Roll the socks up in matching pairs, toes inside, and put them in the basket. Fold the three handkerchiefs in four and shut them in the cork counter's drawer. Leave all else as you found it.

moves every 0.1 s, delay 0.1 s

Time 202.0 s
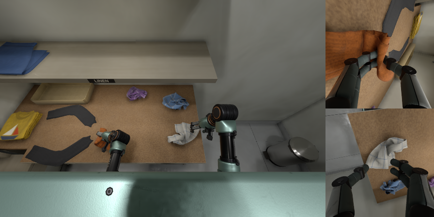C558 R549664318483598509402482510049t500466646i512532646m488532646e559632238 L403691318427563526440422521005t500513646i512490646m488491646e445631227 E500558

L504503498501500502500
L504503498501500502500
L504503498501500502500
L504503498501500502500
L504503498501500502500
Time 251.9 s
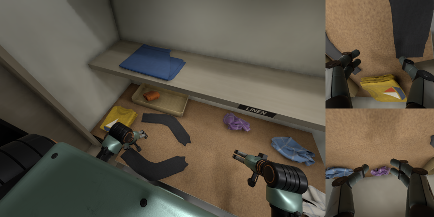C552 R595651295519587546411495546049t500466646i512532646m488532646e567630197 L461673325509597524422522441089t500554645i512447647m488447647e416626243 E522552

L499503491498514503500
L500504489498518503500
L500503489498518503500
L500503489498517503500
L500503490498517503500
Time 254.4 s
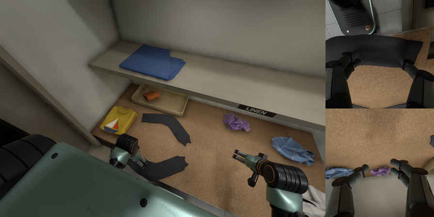C552 R595651295519587546411495546049t500466646i512532646m488532646e567630197 L461686304500600500418500557089t500554645i512447647m488447647e430626231 E522552

L500505499
L500503500
L499503500
L499502500
hold
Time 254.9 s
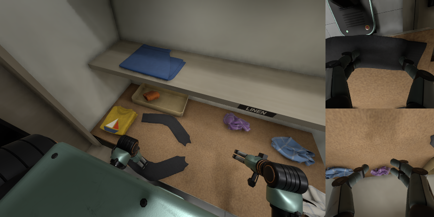C552 R595651295519587546411495546049t500466646i512532646m488532646e567630197 L461688304500600500418500557089t500554645i512447647m488447647e430626231 E522552

L500500499
hold
hold
L500500504500502500500
L501500508501504500500
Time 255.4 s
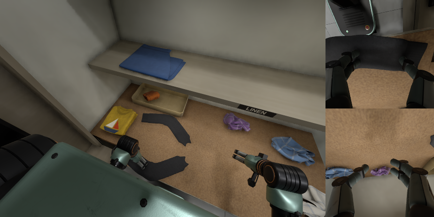C552 R595651295519587546411495546049t500466646i512532646m488532646e567630197 L461689304500600500418500557090t500554645i512447647m488447647e430626231 E522552

L502499511501505500500
L503500511500504500500
L502500511500504500500i500501500
L502499511500504500500
L502500511500505500500
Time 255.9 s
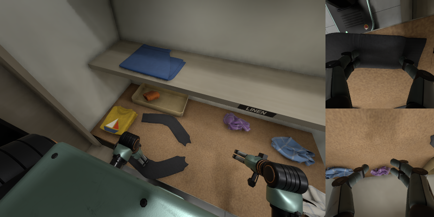C552 R595651295519587546411495546049t500466646i512532646m488532646e567630197 L462689309500600500423500564090t500553645i512447647m488447647e431629237 E522552

L502500510500505500500
L502500509501504500500
L504499510501504500500
L505499510500505500500
L504500510500505500500
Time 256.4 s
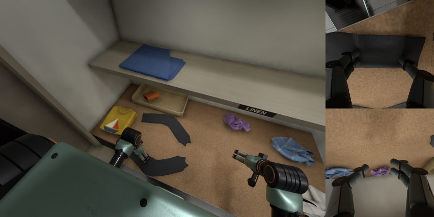C552 R595651295519587546411495546049t500466646i512532646m488532646e567630197 L464689315500600500428500570090t500554645i512447647m488447647e433630242 E522552

L504500510500504500500
L504500509500504500500
L504499509501504500500
L504499508501504500500
L502500505500503500500
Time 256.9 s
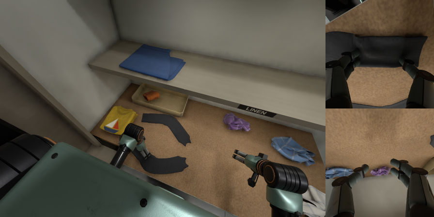C552 R595651295519587546411495546049t500466646i512532646m488532646e567630197 L466689319500600500434500575090t500554645i512447647m488447647e435632246 E522552

hold
hold
R499499499500501500500t500502499i500499500 L500498500i500501500m500501500
R498501500498504503500t500510499i500491500m500491500 L500495500t500491500i500509500m500509500
R497503502496507506500t500513500i500488500m500488500 L501490500t500488500i500512500m500512500
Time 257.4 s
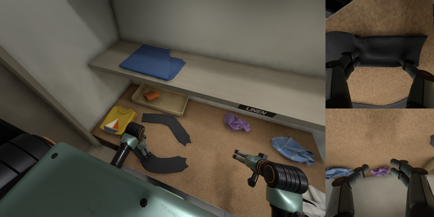C552 R595651295519587546412495546048t500467646i512532646m488532646e567630197 L467688321500600500436500577090t500554645i512447647m488447647e436632248 E522552

R496505503495509507500t500512500i500488500m500488500 L501488501i500512500m500512500
R496505503494510507500t500502500i500498500m500498500 L501488501t500494500i500512500m500512500
R497505502494510507500t500510497i500492498m500492498 L501487501t500497500i500512500m500512500
R497505502495511507500t500502500i500499500m500499500 L501488501500498500500t500496500i500512500m500512500
R497506503496514507500t500510497i500493498m500493498 L504491503500492500500t500490500i500512500m500512500
